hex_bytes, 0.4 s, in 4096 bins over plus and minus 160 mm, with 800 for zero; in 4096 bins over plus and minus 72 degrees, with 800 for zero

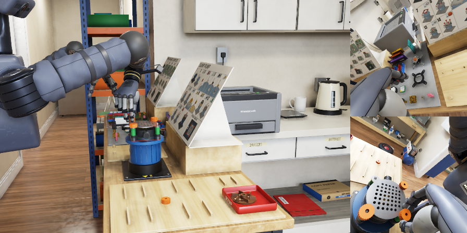R -161 251 1223, 0 100 -4, -22 -4 -97, 21, tips 14 27 125, 24 63 126, 7 63 126, -10 40 66, -21 39 60. L -321 206 1515, 0 100 0, -85 0 -53, 96, tips 15 12 123, 21 -106 124, 4 -106 125, -13 -107 122, -28 -104 102. Base. Camera 446, 0 20 98, 100 1 0

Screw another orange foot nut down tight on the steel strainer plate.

8008048038027C9CF6F6281486C7E27F97F17F87F47CE7EA8008007CD80A8007D8800800800800800800000800800800800800800800800800800800800800800800800800800
